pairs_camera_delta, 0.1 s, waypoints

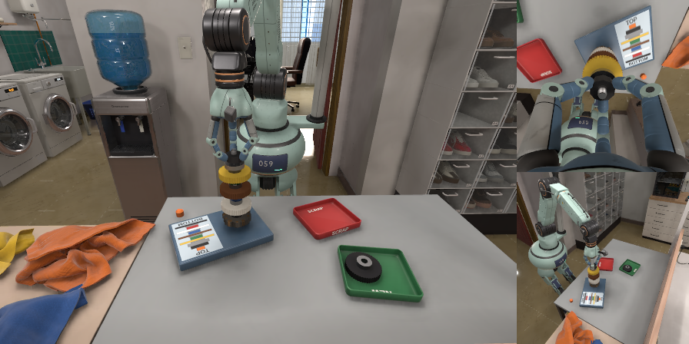R -57 -44 615, 0 89 46, -90 -19 39, 31, tips 0 -23 146, 20 12 146, -20 12 145. Base. Camera 480, 0 -89 -46

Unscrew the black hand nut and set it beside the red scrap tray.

position x=+0 y=+0 z=+1 rotation rx=+0.0 ry=-24.9 rz=-12.7 grip=-14 thumb thumb_x=+0 thumb_y=+19 thumb_z=-9 index index_x=-22 index_y=-14 index_z=-13 middle middle_x=+21 middle_y=-13 middle_z=-12 | base forward=+0 left=+0 turn_left=+0.0
